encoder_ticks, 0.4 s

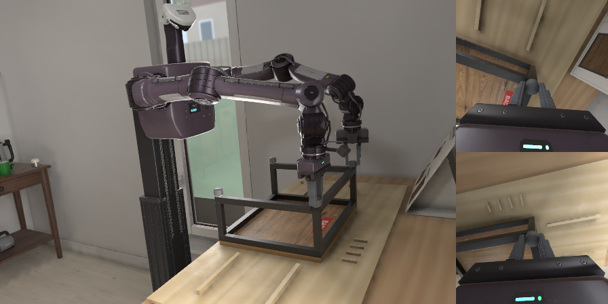R joints 94 13 -116 40 -76 22 -56, 651 -207 195, 0 0 -100, -10 -100 0, 28. L joints 100 15 -129 49 -67 31 54, 646 213 195, 0 0 -100, 96 29 0, 28. Torso joints 856. Base. Camera 996 -1176 564, -53 83 -21, 85 52 -9
3123,2201,727,2506,1180,2296,1411,28,3188,2214,579,2607,1288,2399,2666,28,856,0,0,2048

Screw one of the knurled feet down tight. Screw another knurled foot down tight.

3126,2197,724,2505,1179,2297,1962,25,3195,2208,565,2612,1295,2411,2120,25,855,0,0,2048
